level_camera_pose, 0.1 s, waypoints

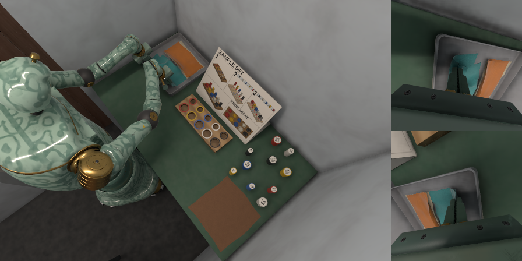R -160 1124 701, 30 93 21, -74 36 -56, 2. L -281 1124 853, 28 93 23, 75 -36 56, 2. Base. Camera 1164, -1 94 34, 100 1 0
R460781425530593521426536444002 L430781463528593523575464556002 B500500500

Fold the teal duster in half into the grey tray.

R465770429530593521426537444005 L435770467528593522575464556000 B500501500
